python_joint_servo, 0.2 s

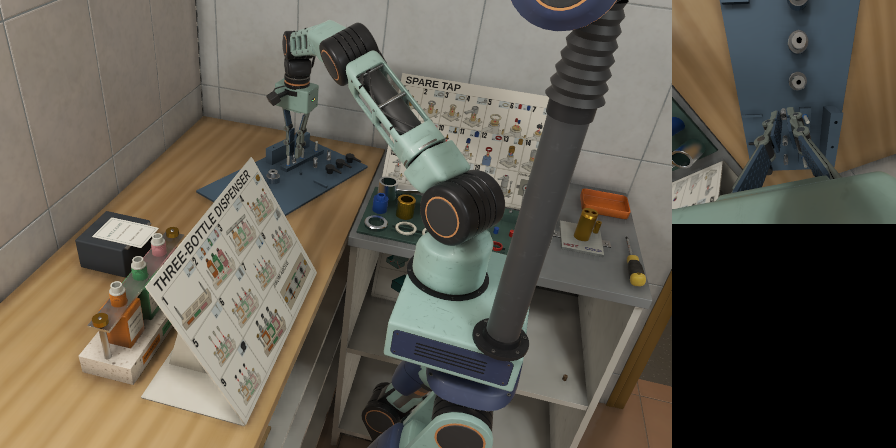R joints 31 59 -27 57 25 68 42, 509 -448 949, 1 0 -100, 99 -13 1, 11. Torso joints 390. Base. Camera -11 902 1722, 23 -79 -57, -95 -32 7
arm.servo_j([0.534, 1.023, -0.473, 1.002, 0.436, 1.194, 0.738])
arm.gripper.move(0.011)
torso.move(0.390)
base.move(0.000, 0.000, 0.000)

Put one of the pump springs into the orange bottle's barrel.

arm.servo_j([0.438, 0.937, -0.485, 1.095, 0.414, 1.197, 0.791])
arm.gripper.move(0.000)
